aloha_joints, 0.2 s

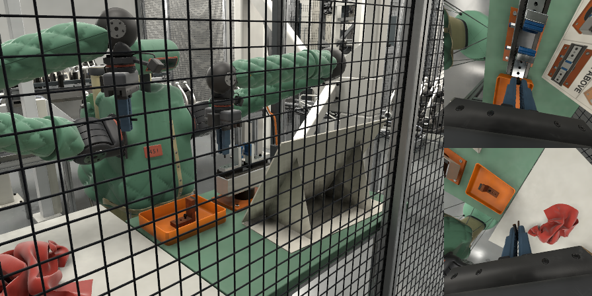R joints 135 65 -98 124 -55 106 16, 512 -313 1130, 0 0 -100, 73 -69 0, 4. L joints 118 32 -90 128 117 -87 5, 488 -2 1003, 0 0 -100, 100 0 0, 9. Torso joints 450. Camera 1281 -689 1310, -73 63 -28, 66 75 -2
[2.058, 0.565, -1.574, 2.240, 2.044, -1.518, 0.095, 0.08, 2.356, 1.136, -1.703, 2.164, -0.968, 1.852, 0.278, 0.04, 0.450]

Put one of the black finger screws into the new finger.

[2.046, 0.563, -1.582, 2.248, 2.027, -1.510, 0.101, 0.00, 2.356, 1.136, -1.703, 2.163, -0.968, 1.852, 0.278, 0.00, 0.450]
